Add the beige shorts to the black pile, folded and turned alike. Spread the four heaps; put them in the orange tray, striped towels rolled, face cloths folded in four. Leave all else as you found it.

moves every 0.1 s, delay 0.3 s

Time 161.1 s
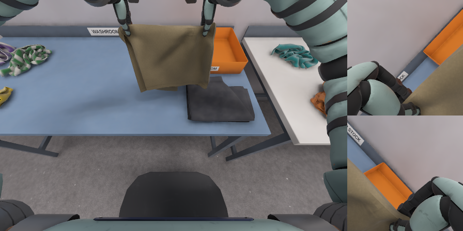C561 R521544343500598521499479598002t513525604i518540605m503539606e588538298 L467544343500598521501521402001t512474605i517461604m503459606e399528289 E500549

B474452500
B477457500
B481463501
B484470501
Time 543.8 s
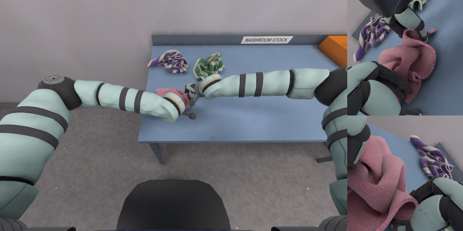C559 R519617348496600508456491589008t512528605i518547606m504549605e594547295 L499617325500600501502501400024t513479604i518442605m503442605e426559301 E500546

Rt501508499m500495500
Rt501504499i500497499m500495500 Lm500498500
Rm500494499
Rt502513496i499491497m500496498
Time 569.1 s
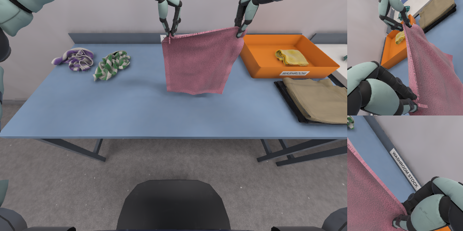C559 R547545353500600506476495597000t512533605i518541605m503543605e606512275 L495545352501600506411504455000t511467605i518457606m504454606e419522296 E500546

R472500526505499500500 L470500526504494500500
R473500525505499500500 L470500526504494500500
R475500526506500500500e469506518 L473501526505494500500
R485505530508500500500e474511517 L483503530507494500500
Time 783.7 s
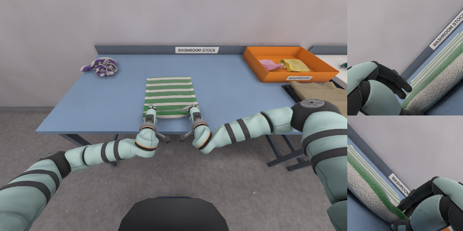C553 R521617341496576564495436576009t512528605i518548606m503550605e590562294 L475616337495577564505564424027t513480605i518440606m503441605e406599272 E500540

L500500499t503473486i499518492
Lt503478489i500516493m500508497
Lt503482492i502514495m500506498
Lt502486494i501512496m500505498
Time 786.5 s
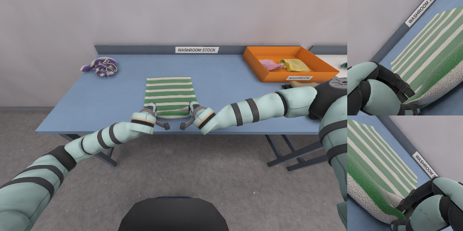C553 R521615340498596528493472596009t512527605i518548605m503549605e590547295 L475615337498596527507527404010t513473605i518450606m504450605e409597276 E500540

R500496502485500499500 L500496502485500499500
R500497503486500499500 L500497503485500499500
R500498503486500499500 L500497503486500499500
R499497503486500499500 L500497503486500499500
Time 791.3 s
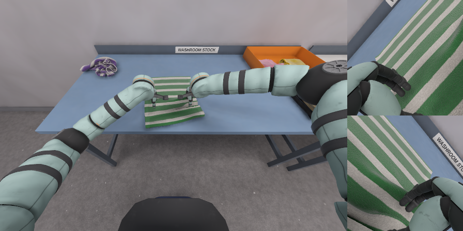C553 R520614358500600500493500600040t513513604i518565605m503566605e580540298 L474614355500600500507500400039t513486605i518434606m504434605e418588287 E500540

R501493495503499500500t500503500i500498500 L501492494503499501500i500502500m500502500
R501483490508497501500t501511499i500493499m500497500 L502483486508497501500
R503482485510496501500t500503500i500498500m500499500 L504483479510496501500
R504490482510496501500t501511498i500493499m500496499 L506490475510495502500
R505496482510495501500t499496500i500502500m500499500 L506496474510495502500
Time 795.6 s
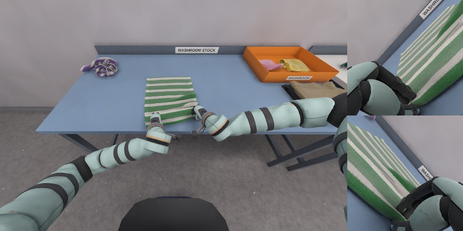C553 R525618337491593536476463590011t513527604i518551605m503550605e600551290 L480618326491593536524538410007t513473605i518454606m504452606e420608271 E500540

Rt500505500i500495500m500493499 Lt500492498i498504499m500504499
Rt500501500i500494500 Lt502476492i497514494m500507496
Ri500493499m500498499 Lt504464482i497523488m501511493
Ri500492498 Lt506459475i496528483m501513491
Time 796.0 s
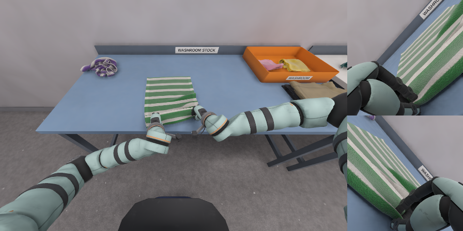C553 R525618337491593536476463590006t513529605i518548606m503546606e600551290 L480618326491593536524538410003t513473605i519457606m503457606e420608271 E500540

Rt500509498i499494498m501495498 Lt506459475m502513492
R500501499t502524491i498485493m501490495 Li496528483
Rt504536481i497478487m501485492
Rt506541475i497474484m501483490
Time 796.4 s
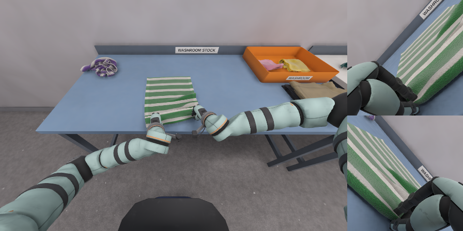C553 R525618337491593536476463590005t513528605i519544606m503545606e600551290 L480618326491593536524538410000t513470605i518457606m503459605e420608271 E500540

Lt506459475
Rt506540476
hold
hold
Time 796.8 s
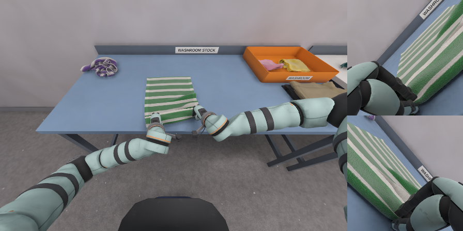C553 R525618337491593536476463590002t512529605i516542605m504544606e600551290 L480618326491593536524538410000t513470605i518457606m503459605e420608271 E500540

R498498496499502500500 L498497499499502500500
R497496492498504500500 L496495498498504500500
R496495491498504500500 L495494498498504500500
R496495490498504499500 L496494497498505499500e489491505
R496495489497505499500 L496495497497505499500e488490505
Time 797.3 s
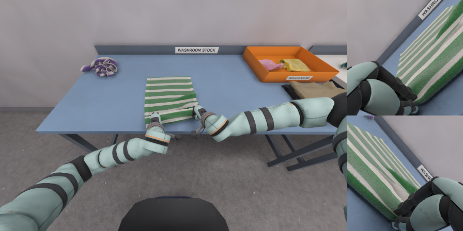C553 R525617336491593536478463590001t512530605i518542605m503545607e600551290 L479617326491593536522537410000t513470605i518457606m503460605e419607271 E500540

R496496488496505499500 L496497497496505500500e489491503
R497497488496505499500 L496497497496505500500
R497498488496505500500i497475485 L496497497496505499500
R496498488496506500500 L496497497497505499500
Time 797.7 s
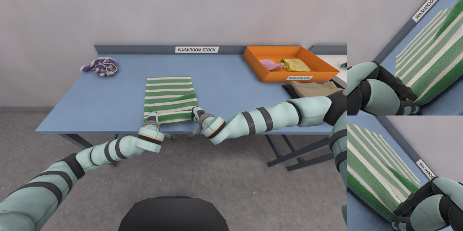C553 R523616332495594532484467593001t512530605i518542605m503545607e598551291 L478616324495595532516533407000t513470605i518457606m503460605e415604272 E500540

R496498489497505499500 L496498497497505500500
R498498493498503499500 L498498498498503500500
R500499497 L499498499499501500500
hold
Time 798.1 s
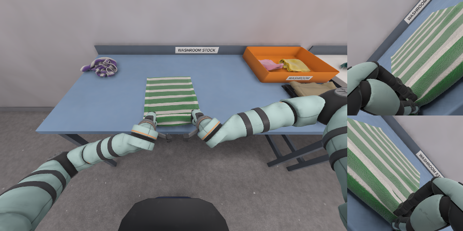C553 R522615327497596527492473596001t512530605i518542605m503545607e595552292 L476615323498596528508528404000t513470605i518457606m503460605e410601273 E500540

hold
hold
hold
hold
hold
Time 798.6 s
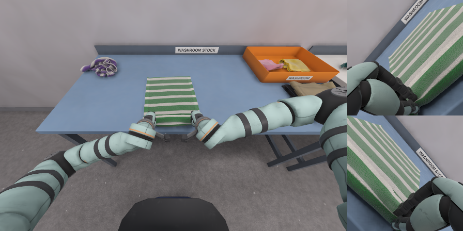C553 R522616326498597526493474596001t512530605i518542605m503545607e594552293 L476615323498597526507526404000t513470605i518457606m503460605e408600273 E500540

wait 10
R500493503495500500500e499488501 L500494502495500499500
R499489506491500499500 L500489506490500499500
R499487508489500499500 L499487507489500499500
R499487508488500499500 L499487507489500499500e507490512
R499489509488500499500 L499490508488500500500
R499492510488500499500 L499492510488500500500
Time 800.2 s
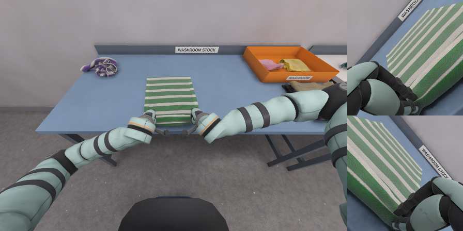C553 R522613327499598519493481598001t512530605i518542605m503545607e594548293 L476613324499598518507518402000t513470605i518457606m503460605e410600274 E500540

R499493510488500500500i497475485 L500493510488500499500
R499493510487500500500 L500494510488500499500
R500494510487500499500 L499494510487500499500
R499494511488500499500 L499494511487500499500
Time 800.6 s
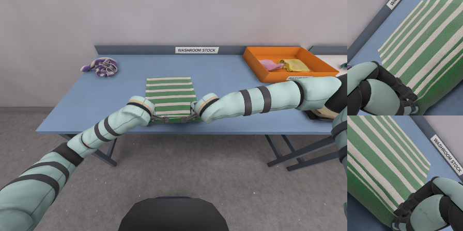C553 R522610331501600500493500600001t512529605i518541605m503544606e593541294 L475610328500600500507500400000t513470605i518457606m503460604e413596280 E500540

R499497511487500499500 L499496511488500499500
R499499512487500499500 L499498511487500499500
R499500512487500499500 L499500511487500499500i496528483
R499501512487500499500 L499500512487500499500
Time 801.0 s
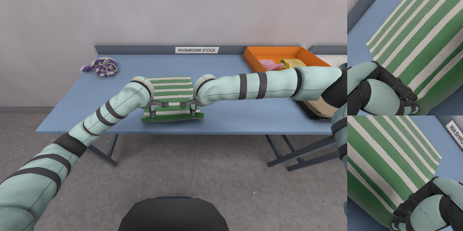C553 R521608335502598481493519598001t512529605i518541605m503544606e590539294 L475608332501598480507480402000t513470605i518457606m503461604e416590285 E500540

R500501512487500499500m501484491 L499500512487500499500
R500501511487501499500 L499501511487500499500
R499502511487501499500 L499503512488500499500
R499504512487500499500t506542475 L499504512488500499500
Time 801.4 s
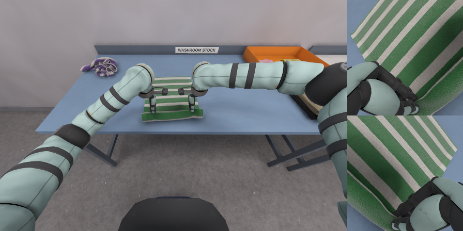C553 R521608339503593463494537593000t512529605i518541605m504543606e583540297 L475608337502593463507463407000t513470605i518457606m503462604e420584290 E500540

R499506513488500499500 L499505512487500499500
R499506512489500499500 L499505511488500499500
R500502506493500500500 L499502505494500500500
R500499500498500500500m501485491 L500499500499500500500
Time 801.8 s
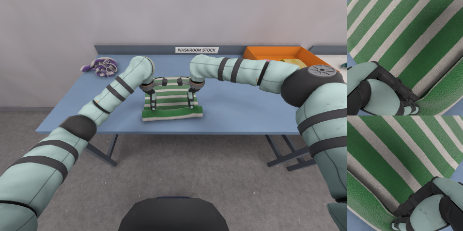C553 R521610345504581442495558581000t512529605i518540605m504542605e573545300 L475610343504582442506442419000t513471605i518458605m504464602e427579294 E500540

Rt506542475
hold
hold
Ri497475485
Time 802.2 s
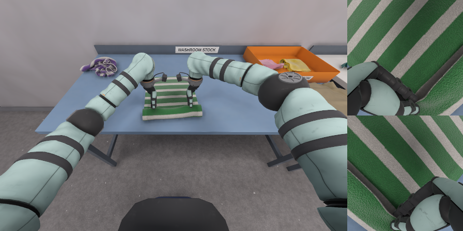C553 R520611348504574433495567574000t513528605i518540605m504542605e564549301 L474611346505574433505433426000t513471605i518458605m504464602e433575296 E500540

R501499498
hold
Rt506543475m501485492
Rt506544474
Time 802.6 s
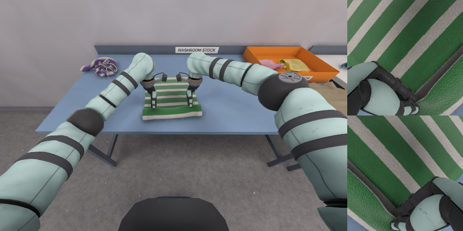C553 R520611349505574433495567574000t513528605i518540605m504541605e564549302 L474611346505574433505433426000t513471605i518458605m504464602e433575296 E500540

Ri497475484
Rm501485491
hold
hold
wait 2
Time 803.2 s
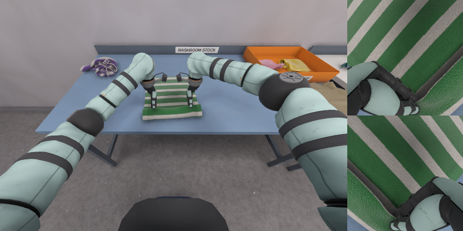C553 R520611348505574433495567574000t513528606i518540605m504541606e565549302 L474611346505574433505433426000t513471605i518458605m504464602e433575296 E500540

hold
hold
hold
hold
hold
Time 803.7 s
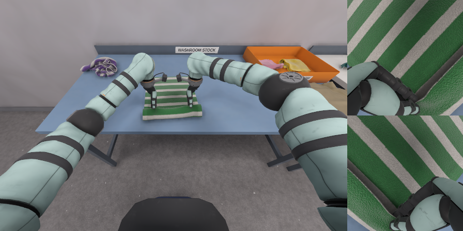C553 R520612348505574433495567574000t513528606i518540605m504541606e565549302 L474611346505574433505433426000t513471605i518458605m504464602e433575296 E500540

hold
hold
hold
hold
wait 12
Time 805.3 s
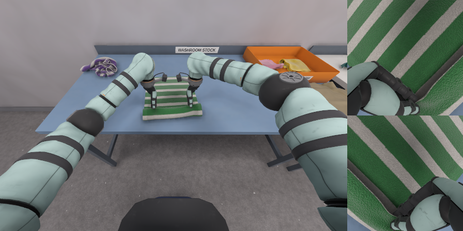C553 R520611348505574433495567574000t512529605i518540605m504540606e565549302 L474611346505574433505433426000t512471605i518458605m504464602e433575296 E500540

R500499500502500500500 L500499500502500500500
R500500503504500500500 L499500502504500500500e505505499
R500501504505500500500 L499501503505500500500
R500501503505500501500 L499501503505500501500
R500502503507500501500 L500501504506500501500
R500502504508500500500 L500501504508500500500
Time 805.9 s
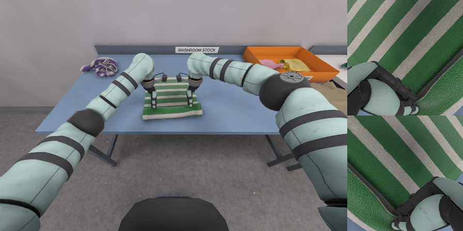C553 R520612349505576435495565576000t512529605i518540605m504540606e565549302 L474612347505576435505435424000t512471605i518458605m504464602e433577296 E500540

R500500502505500500500
L499499499502500500500
hold
L500498498
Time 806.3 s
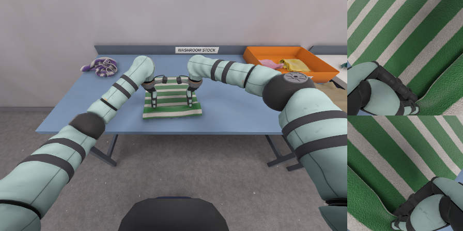C553 R520614352504582443495557582000t512529605i518540605m504540606e567549301 L474613350504582443506443418000t513471605i518458605m504464602e432579295 E500540

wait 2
R500498498
R500497498 L500497498
hold
R500498498
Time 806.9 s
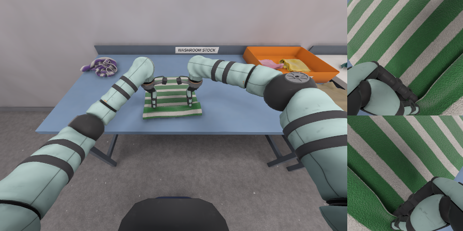C553 R520614352504583444495556583000t512529605i518540605m504541606e568549301 L474614350504583444506444417000t513471605i518458605m504464602e432580294 E500540

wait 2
Rt505539478i497478487m501488492 Lt505462479i496524486m501504497
Rt503520491i499495496m500502497 Lt502480491i499507496m500492501
Rt501495499i500516501m500519501 Lt500505499i500486501m499481503
Rt500485499i500521501m500519500 Lt500516500i500480501m499475503
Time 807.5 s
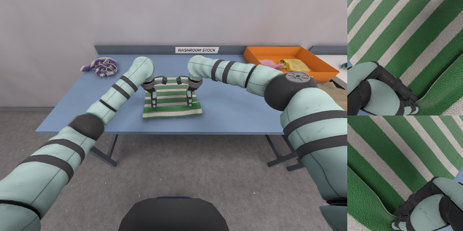C553 R520614352504583444495556583000t512529605i518540605m504541606e568548301 L474613350504583444506444417000t512471605i518458605m504464602e432579294 E500540

Rt501481499i500523499m500516498 Lt500519499i499478499m501477501
Rt500485500i500515499m500511498 Lt500515500i499485499m501486501
Rt500494500i500506499m500506499 Lt500505499i499494499m501495500
Li500499500
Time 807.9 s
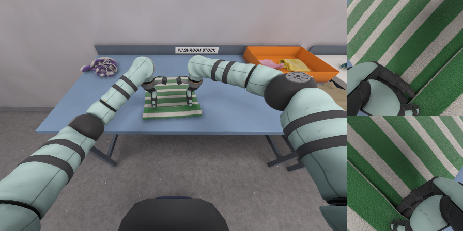C553 R520614352504583444495556583021t513523604i518556606m503557606e568548301 L474613350504583444506444417020t512477605i518445606m502444605e432579294 E500540

Rt500501501i500499501 Lt500499500i500501500
Rt500501500
hold
R500498499502500500500i500499500 L500498499501500500500
L500498499502500500500
R500497499502500500500 L500497499503500501500
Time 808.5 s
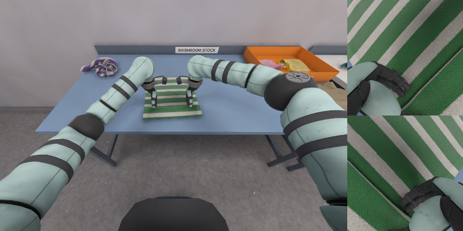C553 R520614352504583444495556583039t513514605i517565605m503564605e568548301 L474613350504583444506444417038t513486604i518435605m503435605e432579294 E500540

R500497500503500500500 L499497499503500501500
R500497500504500501500 L499497500504500500500
R500497500505500501500 L500497500505500500500
R500497500505500500500 L500497500504500500500
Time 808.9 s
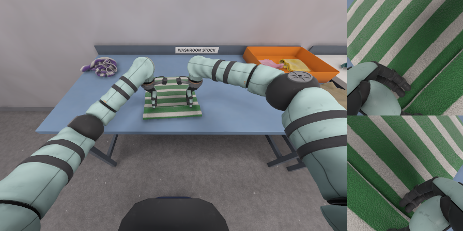C553 R520613352504584446495554584038t513514604i517564605m503564605e569548301 L474613350504584447506446416038t513486604i518435605m503435605e432580294 E500540

R501497501505500500500 L500496500505500500500
R501496501506500500500 L500495501506500500500
R500495501507500500500 L500495501507500501500
R500495501508500501500e505494499 L500495501508500501500
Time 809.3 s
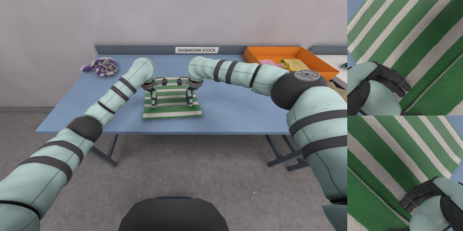C553 R520613353503588452494548588038t513514604i517564605m503564605e571547301 L474613351503588452506452413038t513486604i518436605m503435605e430581294 E500540

R500494500509500501500 L499495500509500500500
R500493500510500501500 L500493499511500500500
R500492499512500501500 L500491499512500501500
R500490498513500501500 L500490498512500501500
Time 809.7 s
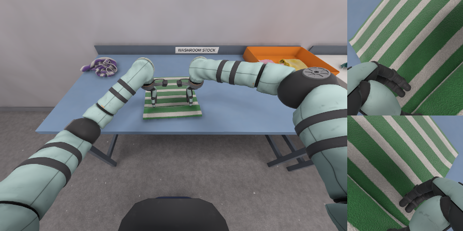C553 R520612355503592462494538592038t513514604i517564605m503564605e574544300 L474611352502592462506462408038t513486604i518436605m503435605e428582292 E500540

R500491498510500501500 L500492497510500501500
R500495498 L500496498
L500498499
hold
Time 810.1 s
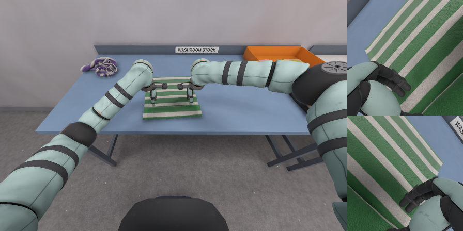C553 R520609355501598479493521598038t513514604i517564605m503564605e579541298 L474608353502598479507479403038t513486604i518436605m503435605e424585290 E500540

hold
hold
R501500489506500500500t500497500i500503500m500503500 L500499488506500500500t500503500i500497500m500497500
R502502479512500500500t500491500i500509500m500509500 L501501477512500501500t500509500i500491500m500491500
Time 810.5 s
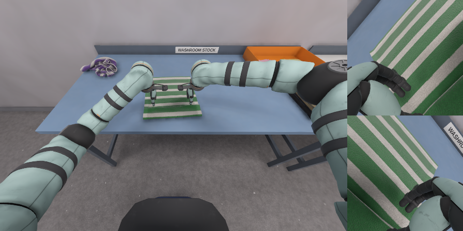C553 R520608355501598482493518598038t513514604i517564605m503564605e580540298 L474608353501598483507483402038t513486604i518436605m503435605e423586290 E500540

R502504476513500501500t500486500i500514500m500514500 L501505475513500501500t500514500i500486500m500486500
R501508478511500501500t500483500i500517500m500517500 L502508478510500501500t500518500i500483500m500483500
R500509486506500500500t500486500i500513500m500513500 L501509486506500500500t500514500i500489500m500487500
R500508494m500508500 L500508494i500493500
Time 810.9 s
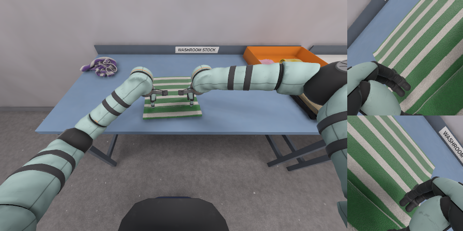C553 R520609351501600491493509599043t513512604i517567606m503567605e584539296 L474608348500600492507492401043t512488604i518433605m503433605e420589286 E500540

R500505498 L500505498i500497500
R500502499 L500502499
R500501499 L500501499
R500501499
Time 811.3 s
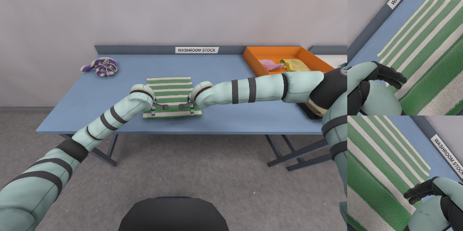C553 R521613346500600502493498600078t513494605i518585606m503584605e587542296 L474613343500600502507502400077t512506604i518416605m503416605e416595282 E500540

L500500499
R500500499
L500500499
hold
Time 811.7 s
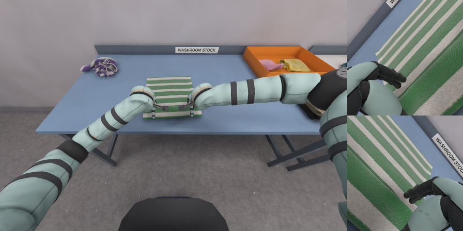C553 R521614346500600502493498600079t513493604i518585606m503585605e587543296 L474614343500600502507502400079t512507604i518414605m503415605e416595281 E500540

R501499499
hold
hold
hold
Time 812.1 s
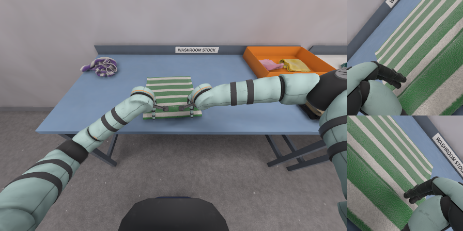C553 R521615346500600502493498600079t513493604i518585606m503585605e587543296 L474615343500600502507502400079t512507604i518415605m503415605e416596281 E500540

hold
hold
L501499499
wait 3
R499501498 L500501499
